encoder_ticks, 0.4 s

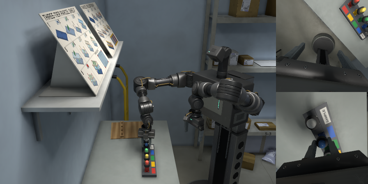R joints 88 25 -109 100 -71 -5 115, 500 -186 80, 0 0 -100, -76 65 0, 37. L joints 120 18 -103 134 -68 18 -153, 368 117 287, 0 0 -100, 0 -100 0, 110. Torso joints 738. Base. Camera 1267 1041 1060, -46 -80 -37, -87 50 -1
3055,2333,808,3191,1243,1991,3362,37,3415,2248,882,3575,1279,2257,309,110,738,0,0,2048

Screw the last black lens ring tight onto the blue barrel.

3038,2335,838,3186,1215,1982,3780,31,3415,2248,881,3575,1279,2257,309,110,737,0,0,2048
